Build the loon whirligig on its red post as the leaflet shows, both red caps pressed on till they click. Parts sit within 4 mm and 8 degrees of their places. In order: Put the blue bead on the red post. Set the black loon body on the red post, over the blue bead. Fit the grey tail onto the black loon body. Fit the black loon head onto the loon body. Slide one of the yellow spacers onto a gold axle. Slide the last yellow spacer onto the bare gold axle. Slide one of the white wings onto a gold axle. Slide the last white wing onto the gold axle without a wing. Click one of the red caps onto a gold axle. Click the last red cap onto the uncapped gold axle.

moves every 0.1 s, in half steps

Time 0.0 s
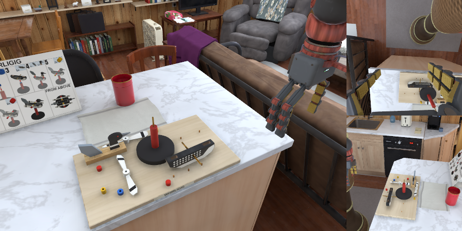C537 R577597362500600499416499446132e546469282

R500500496
B501497500
B504488500
B509475500
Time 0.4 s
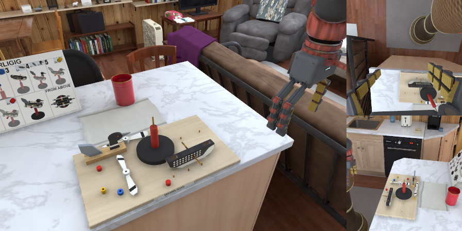C537 R578596363500600500416500446132e548469283

B513462500
R508508508 B516452500
B519444500
B521439500
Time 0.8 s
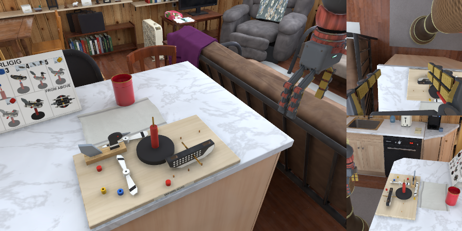C537 R590597379500600499416499446132e560470299

B522437500
B521438501
B520442501
B518448500
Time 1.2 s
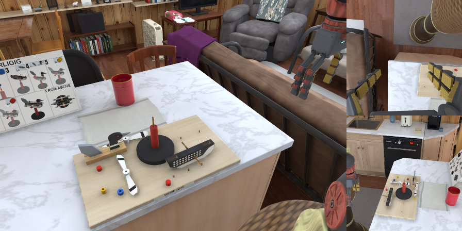C537 R609597402500600499416499446132e576469319

B515457500
B511468500
B506480500
hold
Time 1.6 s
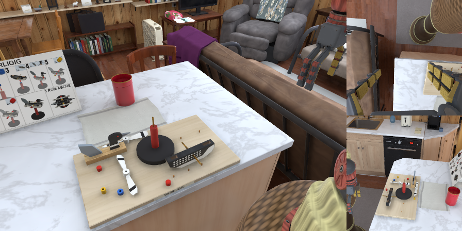C537 R616597412500600499416499446132e585469330

hold
hold
hold
hold
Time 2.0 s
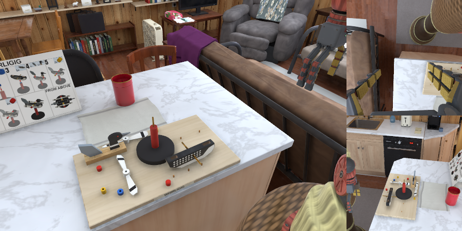C537 R615597411500600499416500446132e586469331

hold
hold
hold
hold
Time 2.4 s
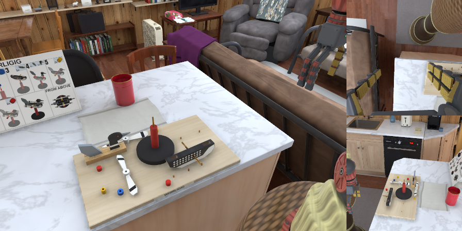C537 R616597411500600499416499446132e586469331

hold
R476510489500506500460
R452520485500512500460
R429528476500516500460
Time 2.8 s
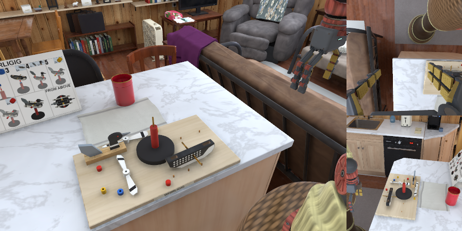C537 R610600410500600499413500451132e584469331

R415530472500520500500
R405536468500522502460
R403538468502524502460
R403540468502524502460
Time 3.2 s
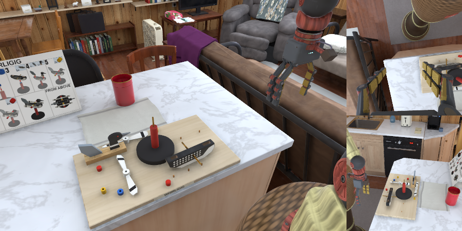C537 R593606405500600499407500464108e578469328

R403540468500524502460
R401538468500524502460
R401538468500524502460
R401538468500524502460
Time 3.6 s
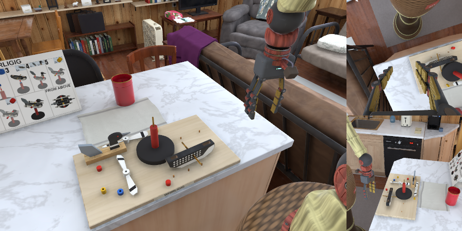C537 R570615398501600499401501483066e572469328

R401540466500524502462
R401540468500524502500
R401538468502524504500
R401538468500526504500
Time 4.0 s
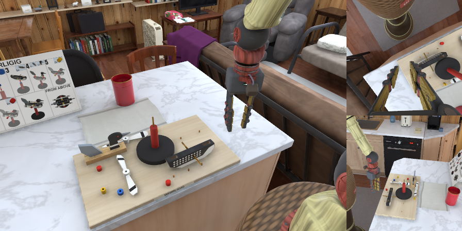C537 R549622392501600500400501500033e564471330

R401540468500526504500
R401540470500524502500
R401540468500524502500
R401538470500524502500
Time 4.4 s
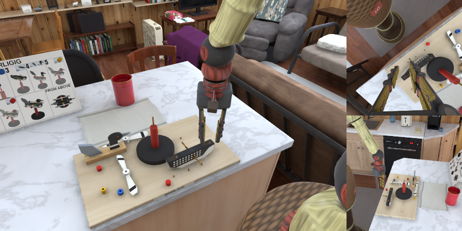C537 R529630386501600500402501518033e554475333

R403538470500524504500
R403538470500524504500
R403540468500526504500
R403540470500526504500
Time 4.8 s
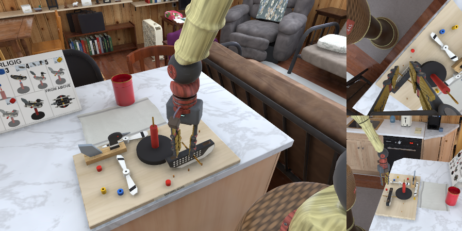C537 R508638380501600500407501536033e542480335

R403540470500524502500
R403538472500524502500
R401538472500524502500
R403538472500524504500
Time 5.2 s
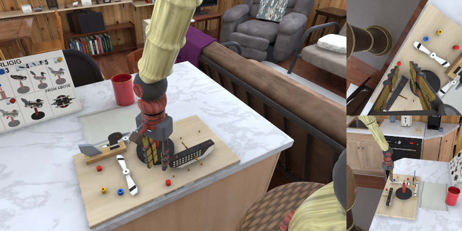C537 R488646374502600500414501551033e527487336

R403538470500524504500
R405538470500524504500
R407538472500524502500
R417534476500522502500
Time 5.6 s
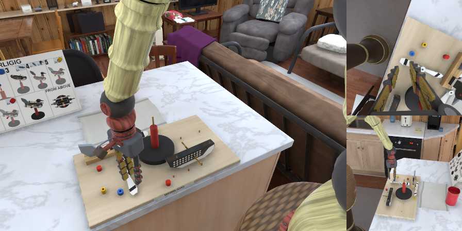C537 R468654368501600500424501565033e514495335

R428528480500518502500
R450520485500514504500
R468512489500508504500
R482508494500506502500
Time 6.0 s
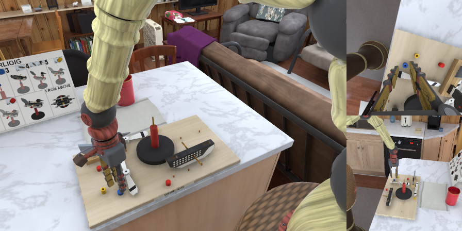C537 R458657366501600500430500571033e506501334

R490504498
R496504498
R500502500500500502500
hold
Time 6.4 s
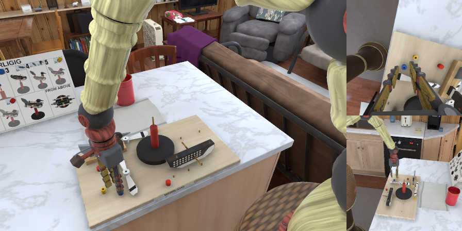C537 R457658365500600500431500572033e505502334

hold
hold
R502500498
R504500498
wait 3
R508514500
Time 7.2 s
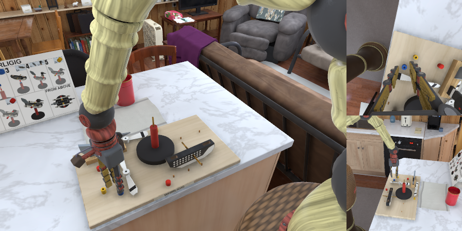C537 R457658365500600500431500572033e505501334

R510526504
R512536504
R508536504
R508532502
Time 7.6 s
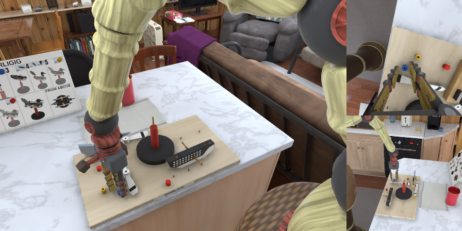C537 R459665366500600500431500572033e503506336

R504522500
R504512498
hold
hold
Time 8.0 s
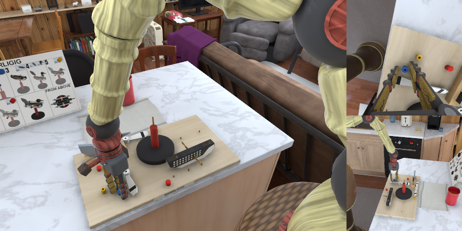C537 R459667366500600500431500572033e502508337

R502500500500500500467
hold
hold
hold
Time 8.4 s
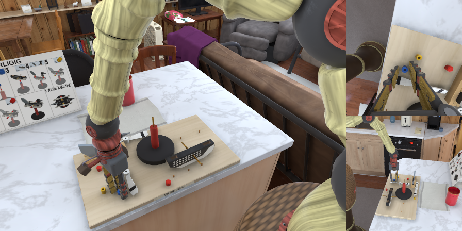C537 R459667366500600500431500572030e502508337

hold
hold
hold
hold
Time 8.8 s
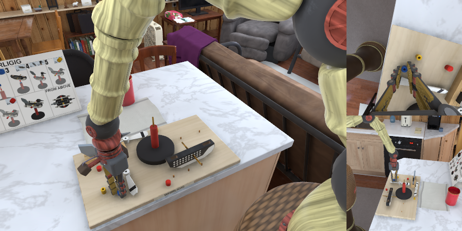C537 R459667366500600500431500572018e502508337

hold
hold
hold
hold
R504476500
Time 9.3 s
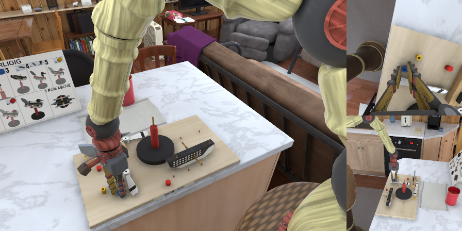C537 R459667366500600500431500572017e502508337

R506450502
R514430520500502500500
R527428539500506500500
R537428559498508500500
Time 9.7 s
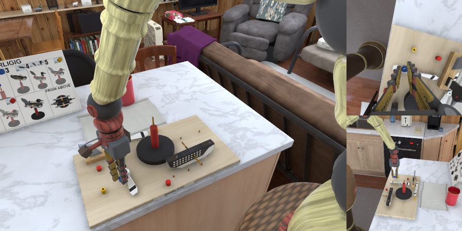C537 R462653371500600500433499574017e509499336

R540430569500510500500
R544434573500510498500
R544436573500510498500
R544436573500510498500
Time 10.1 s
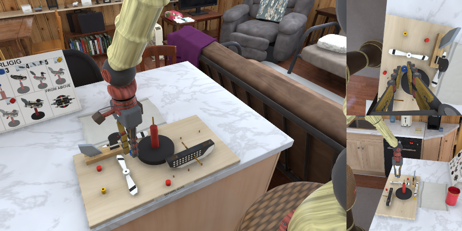C537 R470639387500600500438500579017e519491339

R544436573502510498500
R544436575502510498500
R544436575500510500500
R544436573500512500500
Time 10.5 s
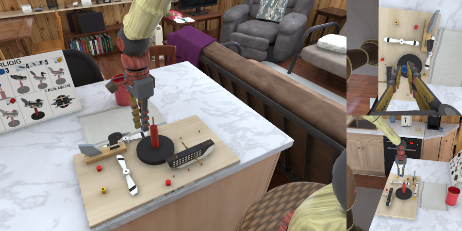C537 R479625402500600500444500583017e528486342

R544440571500512500500
R541458561500512498500
R533480551500510498500
R521506529502506498500
